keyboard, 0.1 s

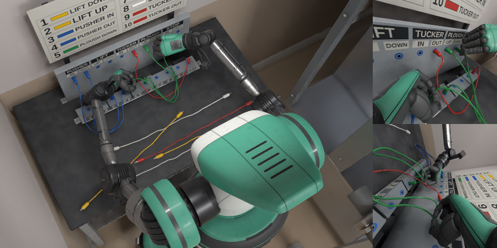R -17 1346 910, -45 73 52, -85 -17 -50, 0, tips 18 38 107, 20 52 109, 6 43 74, -10 40 66, -22 39 60. L -106 1419 790, 74 67 9, 20 -9 -98, 0, tips 20 -39 105, 20 -48 106, 7 -45 63, -10 -43 56, -22 -42 51. Base. Camera 1492, 6 91 40, 100 -7 0

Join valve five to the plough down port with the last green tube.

R> a1 w1 thumb 1 8 -7 index 1 -7 -7 middle 0 0 -2 ring 0 0 -2 little 0 0 -2
